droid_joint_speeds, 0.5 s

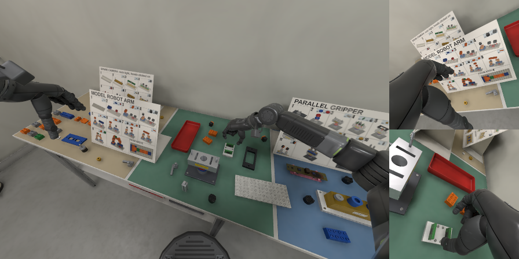R joints 65 49 -71 92 86 -55 -20, 508 -179 961, 0 0 -100, 55 84 0, 33, tips 15 14 125, 15 80 125, 6 44 74, -10 40 66, -21 39 60. L joints 82 84 -49 124 84 -89 39, 371 360 1210, 0 0 -100, -100 0 0, 96, tips 15 12 123, 21 -106 124, 4 -106 125, -13 -107 122, -28 -104 102. Torso joints 374. Base. Head 0 45. Camera 74 0 1469, 71 0 -71, 0 -100 0

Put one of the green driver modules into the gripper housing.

[-0.10, -0.12, 0.03, -0.28, 0.26, -0.09, -0.65, 0.66, 0.000, 0.000, 0.000, 0.000, 0.000, 0.000, 0.000, 0.000, 0.000, 0.000, 0.000, 0.000, 0.000, 0.000, 0.000, 0.00, 0.00, 0.00, 0.00, 0.00, 0.00, 0.00, 0.00, 0.000, 0.000, 0.000, 0.000, 0.000, 0.000, 0.000, 0.000, 0.000, 0.000, 0.000, 0.000, 0.000, 0.000, 0.000, 0.000, 0.000, 0.000, 0.000, 0.00, 0.00]
